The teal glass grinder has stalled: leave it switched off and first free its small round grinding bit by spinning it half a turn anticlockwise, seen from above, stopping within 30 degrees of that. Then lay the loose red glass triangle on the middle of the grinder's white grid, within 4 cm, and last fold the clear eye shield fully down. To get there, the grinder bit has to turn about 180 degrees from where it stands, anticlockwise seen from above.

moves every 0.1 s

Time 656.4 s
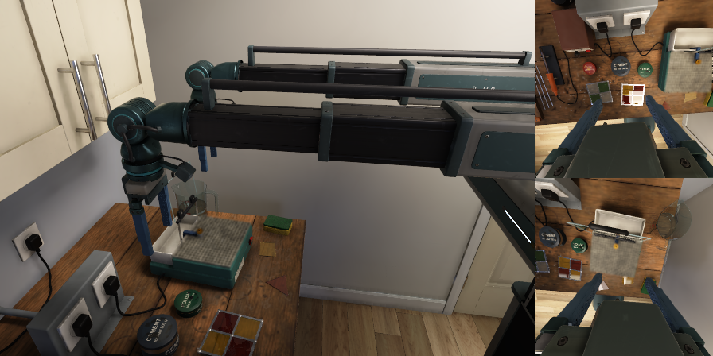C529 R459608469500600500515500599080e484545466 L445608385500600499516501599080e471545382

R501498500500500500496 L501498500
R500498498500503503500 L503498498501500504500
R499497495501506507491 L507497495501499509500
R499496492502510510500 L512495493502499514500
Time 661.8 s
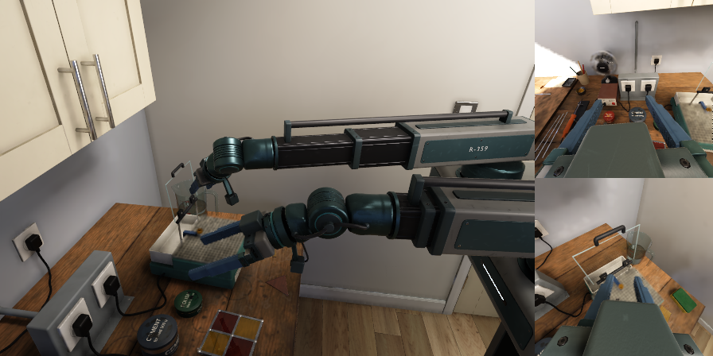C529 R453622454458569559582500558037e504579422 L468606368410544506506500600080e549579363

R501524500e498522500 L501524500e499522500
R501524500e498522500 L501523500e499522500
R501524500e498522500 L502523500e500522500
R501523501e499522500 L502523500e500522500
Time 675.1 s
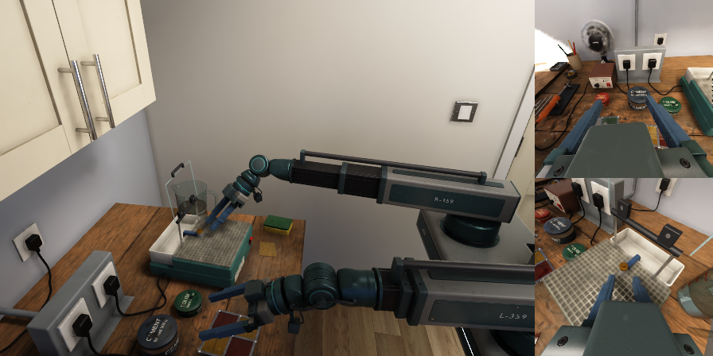C529 R454662465434568467455500589032e520619479 L468646368410542506506500600080e550619363

R535493489499519503500
R534494484499519502512
R533496480500519502500
R534497478500519501506
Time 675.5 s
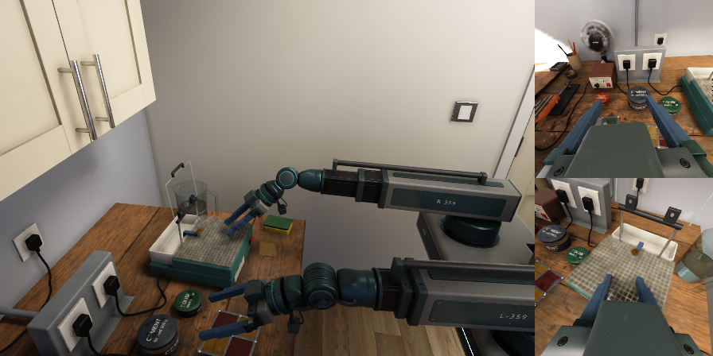C529 R471660458425565489485500599049e540619463 L468646368410542506506500600080e550619363

R534497477500519501500
R533497478500519501505
R533498480500519500500
R534500482500519500505
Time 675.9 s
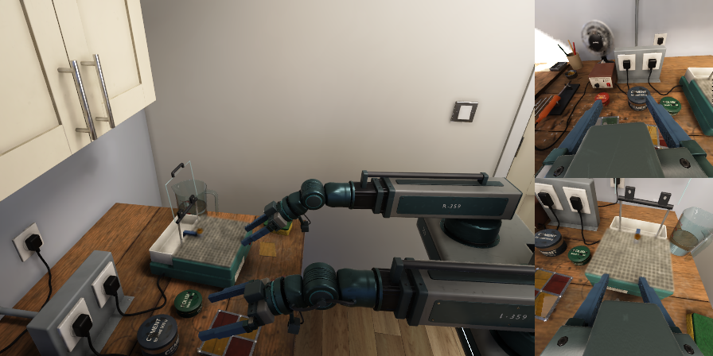C529 R485660448424564511513500599059e556619444 L468646368410542506506500600080e550619363

R534501483499519499500
R533503484499519497504
R533506484499519496500
R532507483498519495505
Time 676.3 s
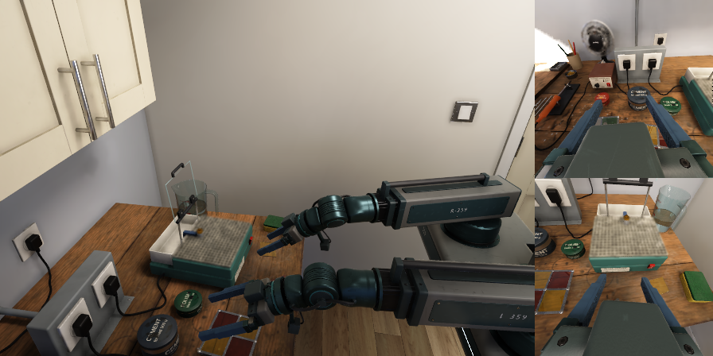C529 R500662441433568530540499591068e566619429 L468646368410542506506500600080e550619363

R531508483497519495500
R531508484497518495500
R527507487497514496500
R521506490497510497500
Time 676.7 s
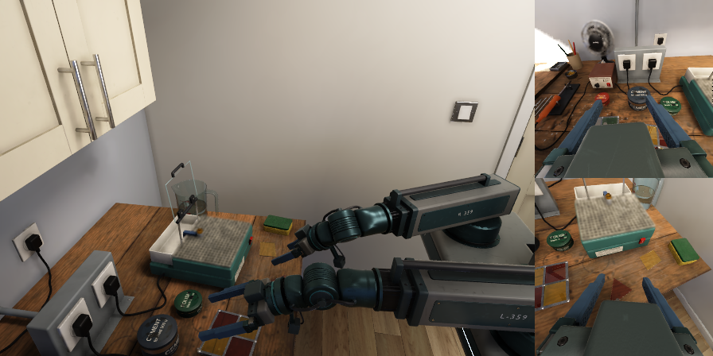C529 R511665435444572541559500581069e569619418 L468646368410542506506500600080e550619363

R512503495498506498500
R504501498499502499503
hold
hold
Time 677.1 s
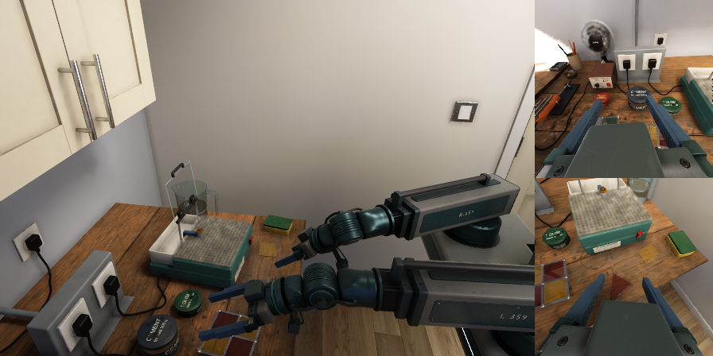C529 R513666434448574542563500577069e570619416 L468646368410542506506500600080e550619363

hold
R501499500500500500503
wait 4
R500499500
hold
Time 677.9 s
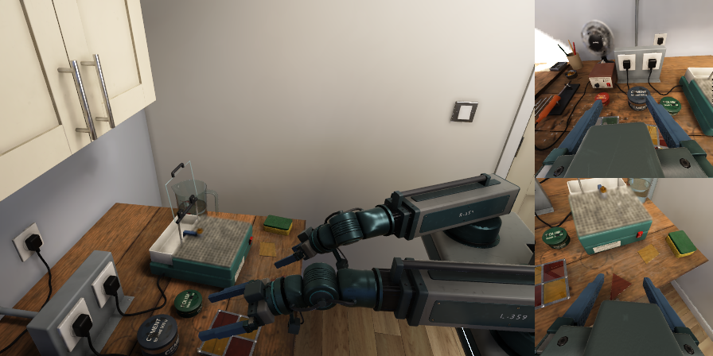C529 R513666434448574542563500577072e569619416 L468646368410542506506500600080e550619363

hold
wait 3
R501501501 L501500500
R501507501e499508500 L501506500e500508500
R501515500e499516500 L501515500e500516500
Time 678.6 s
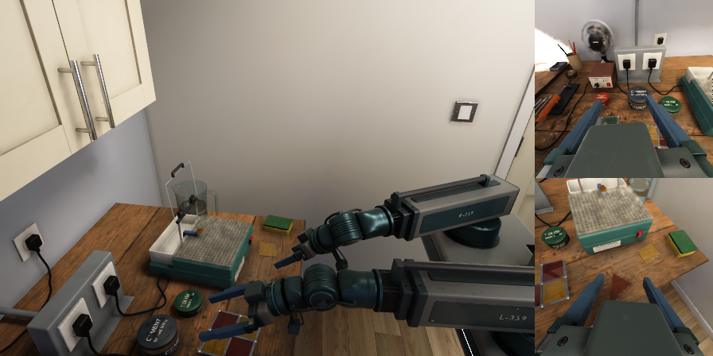C529 R513667434448574542563500577072e569621416 L468647368409542506506500600080e550621363

R500523500e498521500 L501523500e499521500
R500527500e497522501 L500527500e498522500
R501527500e497522501 L500526500e498522500
R501525500e499522500 L501524500e499522500
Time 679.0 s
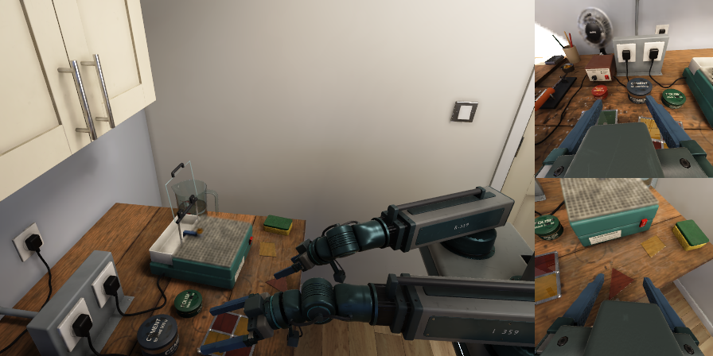C529 R513678434449575542563500577072e569630416 L468658368410544506506500600080e549630363

R501524500e499522500 L502523500e500522500
R501522500e500522499 L501521500e501522500
R501516500e502519498 L500514500e501519500
L501506500
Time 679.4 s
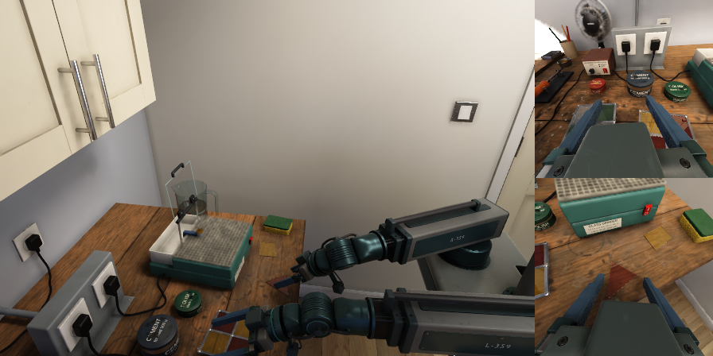C529 R513687434448575542563500577072e569640416 L468667368410542506506500600080e550640363

hold
hold
hold
R499500501
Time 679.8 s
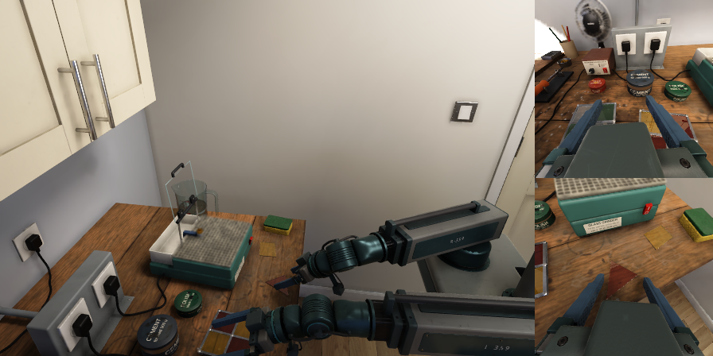C529 R513687434448574542563500577072e569640416 L468667368409542506506500600080e550640363

R493503506498500498500
R487507511497499496500
R488509510496499495500
R493508506496499495500
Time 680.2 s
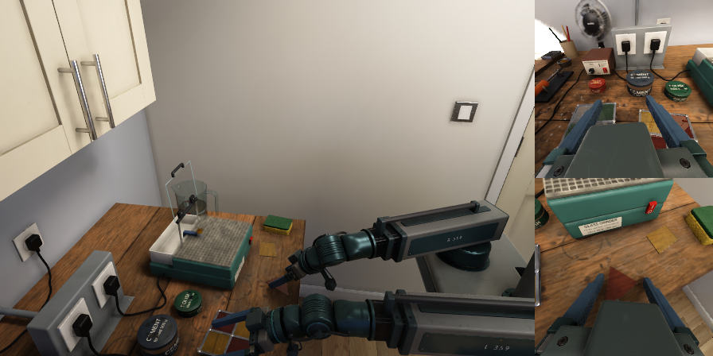C529 R509690437452579539563500578072e563640420 L468667368410542506506500600080e550640363

R497505503497500496500
R499503501498500498500
R501501500499500499500
hold
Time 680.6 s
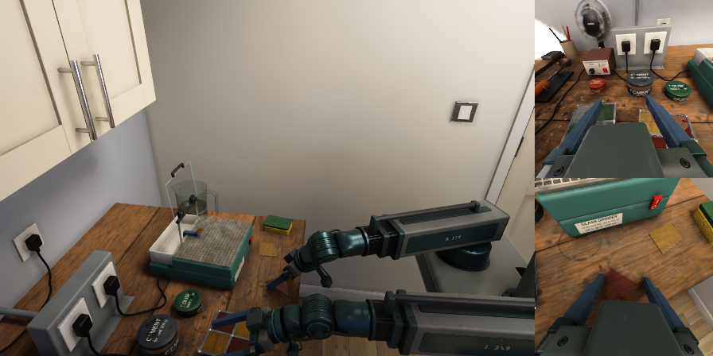C529 R508691438455582536562500578072e560640421 L468667368409542506506500600080e550640363

R501500501500500500479
hold
hold
hold
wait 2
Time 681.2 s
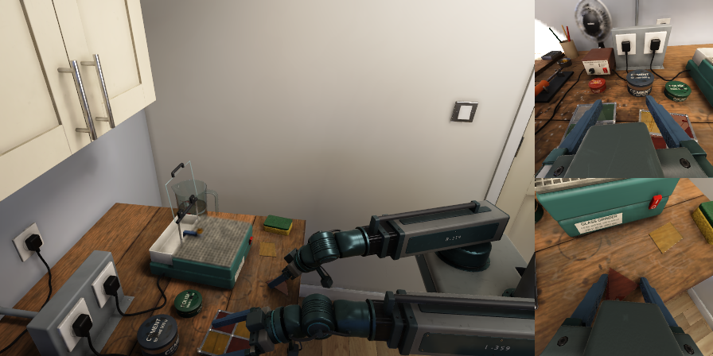C529 R508691438455581536562500578059e561640421 L468667368409542506506500600080e550640363

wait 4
R501498501 L500497501
R501493501e499493500 L500492501e500493500
R501484500e499485500 L501483500e500485500
R501476500e500479499 L501475500e501479500
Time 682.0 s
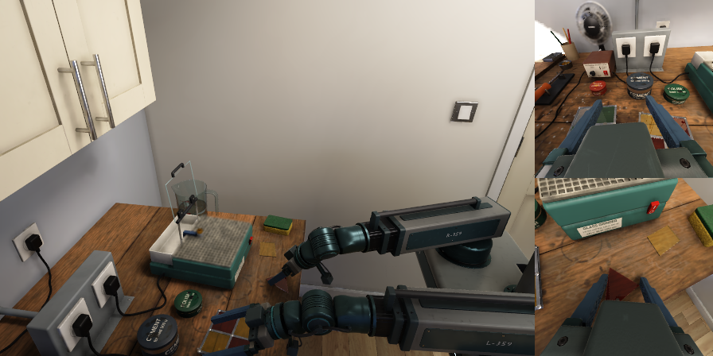C529 R508687438455582536562500578059e561637422 L468663368409542506506500600080e550637363

R501470500e502477498 L501470500e502477500
R501470500e502477498 L501470500e502477500
R501473500e501478499 L501473500e501478500
R500474500e499478499 L501474500e500478500
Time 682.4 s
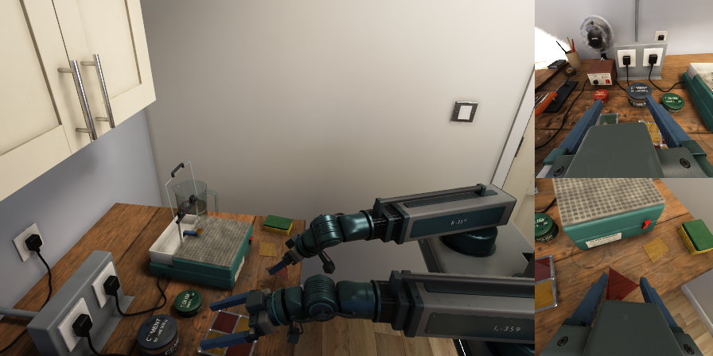C529 R508677438454581537562500578059e561627421 L468651368409541506506500600080e550627363

R500474500e499478500 L501474500e500478500
R501475500e499478500 L501476500e500478500
R501480500e497479501 L501481500e498479501
R501489500e497488501 L501489500e498488501
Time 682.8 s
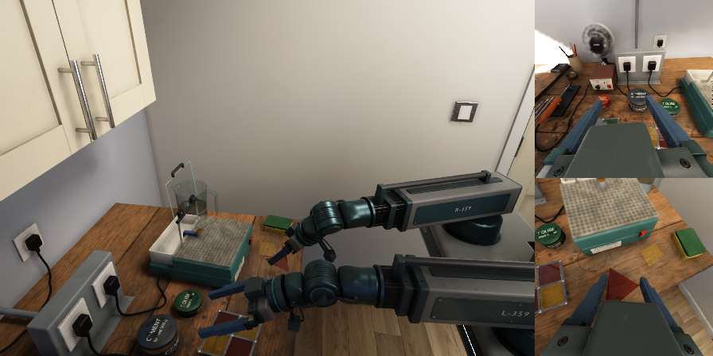C529 R508668438455582536562500578059e561617421 L468643368409542506506500600080e550617363

hold
hold
R498494502502500503500
R492488505505500507500
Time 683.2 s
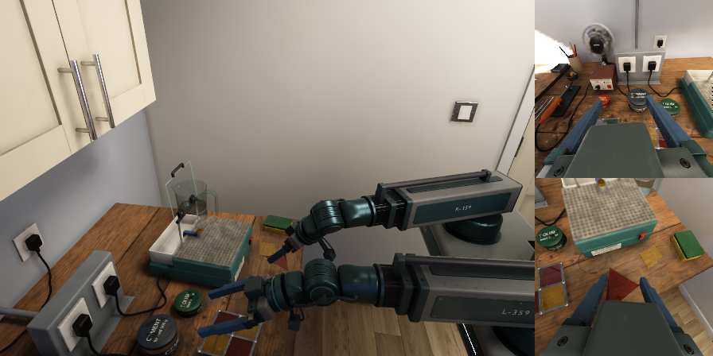C529 R507667438452579538562500578059e561617421 L468643368409542506506500600080e550617363

R480484511507500508500
R469483517507500508500
R461486520505500507500
R459490522503500505500
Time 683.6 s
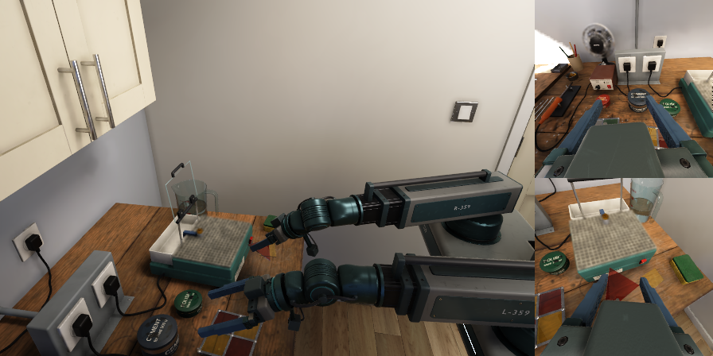C529 R495661444445571544562500578059e554617423 L468643368409542506506500600080e550617363

R459494522
R459498522500499500500
R460502521499499498500
R461505522497500496500
